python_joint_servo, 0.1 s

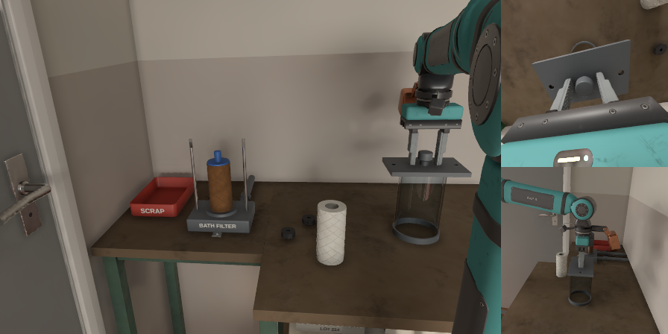R joints 48 -6 103 0 83 -10, 419 -392 189, 0 0 -100, 61 79 0, 44. Camera -50 324 469, 81 -47 -35, -51 -86 -4
arm.servo_j([0.831, -0.110, 1.802, 0.000, 1.450, -0.168])
arm.gripper.move(0.044)

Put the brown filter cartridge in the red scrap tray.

arm.servo_j([0.831, -0.109, 1.791, 0.000, 1.460, -0.169])
